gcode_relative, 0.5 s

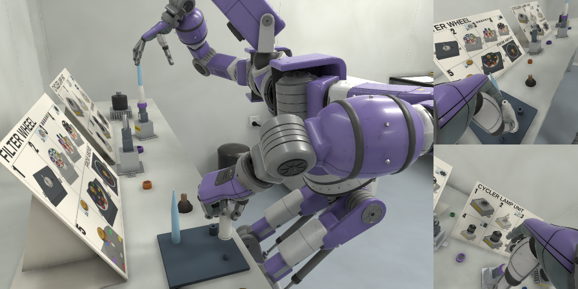R 454 -268 304, 0 0 -100, 100 0 0, 96, tips 15 -12 123, 21 106 124, 4 106 125, -13 107 122. L 274 365 88, -12 -32 -94, -94 34 0, 9, tips 15 -30 124, 15 -64 125, 7 -44 68, -10 -41 60. Base. Camera 335 871 423, -8 -93 -36, -100 9 0

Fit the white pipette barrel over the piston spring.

T2 G91 G1 X46.3 Y-73.4 Z59.4 A0.4 B0.0 C1.8 S0.0
T2 M100 (middle) 0.1 -0.1 -3.0
T2 M100 (ring) 0.0 -1.1 -2.8
